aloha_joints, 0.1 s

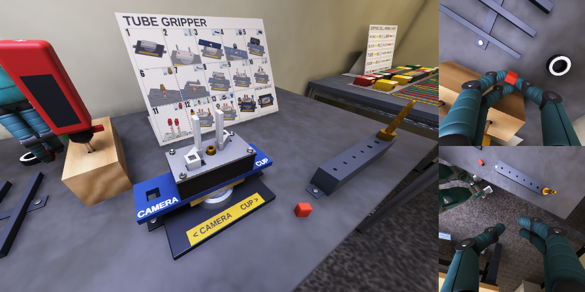R joints 77 96 -47 124 111 -99 83, 329 -329 274, 0 -1 -100, 85 -53 0, 22, tips 0 -20 145, 12 19 146, -12 20 147. L joints 98 78 -113 103 -75 56 94, 419 335 50, -5 -7 -100, 53 84 -8, 4, tips 0 13 146, 12 -15 148, -12 -3 144. Torso joints 485. Base. Head 0 38. Camera 195 0 234, 79 0 -61, 0 -100 0
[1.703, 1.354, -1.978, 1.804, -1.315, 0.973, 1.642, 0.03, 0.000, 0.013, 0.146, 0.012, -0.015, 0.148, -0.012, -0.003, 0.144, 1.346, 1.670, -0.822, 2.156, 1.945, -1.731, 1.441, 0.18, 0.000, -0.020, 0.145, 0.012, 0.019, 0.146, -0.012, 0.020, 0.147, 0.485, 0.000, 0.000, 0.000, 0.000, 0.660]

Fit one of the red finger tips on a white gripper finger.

[1.712, 1.361, -1.974, 1.809, -1.311, 0.984, 1.642, 0.00, 0.000, 0.004, 0.142, 0.012, -0.001, 0.143, -0.012, -0.002, 0.144, 1.345, 1.670, -0.822, 2.156, 1.945, -1.731, 1.440, 0.18, 0.000, -0.019, 0.146, 0.012, 0.019, 0.146, -0.012, 0.020, 0.147, 0.485, 0.000, 0.000, 0.000, 0.002, 0.660]
